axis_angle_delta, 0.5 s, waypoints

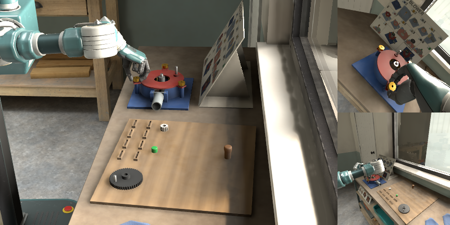R 455 76 75, -1 1 -100, 99 12 -1, 18, tips 15 29 125, 24 62 125, 7 62 125, -10 43 56, -22 42 51. Base. Camera 620 -1741 906, -2 88 -47, 100 1 -3

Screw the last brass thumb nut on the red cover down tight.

position: 0.0 0.0 0.0; rotation: -0.01 0.01 -1.00 59.6; gripper: 0.2; thumb: 0.2 1.6 -0.5; index: -0.1 -0.6 -0.2; middle: 0.0 -0.8 -0.4; ring: 0.0 0.0 0.0; little: 0.1 -0.1 0.0
base: 0.0 0.0 0.0
